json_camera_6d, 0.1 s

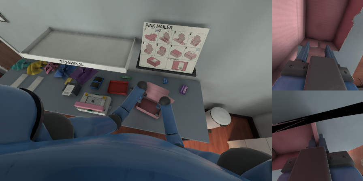R 224 183 899, 11 47 87, 88 37 -31, 14. L 44 75 921, 0 49 87, -48 76 -43, 55. Base. Head 10 60. Camera 917, 0 -50 -86
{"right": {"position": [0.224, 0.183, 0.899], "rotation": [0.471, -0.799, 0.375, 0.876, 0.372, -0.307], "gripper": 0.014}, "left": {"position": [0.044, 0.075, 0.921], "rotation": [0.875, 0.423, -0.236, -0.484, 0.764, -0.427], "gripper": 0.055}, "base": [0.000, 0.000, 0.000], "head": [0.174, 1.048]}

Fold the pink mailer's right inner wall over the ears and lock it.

{"right": {"position": [0.228, 0.194, 0.915], "rotation": [0.472, -0.794, 0.382, 0.873, 0.361, -0.328], "gripper": 0.008}, "left": {"position": [0.043, 0.073, 0.916], "rotation": [0.875, 0.422, -0.237, -0.484, 0.753, -0.445], "gripper": 0.062}, "base": [0.000, 0.000, 0.000], "head": [0.173, 1.048]}
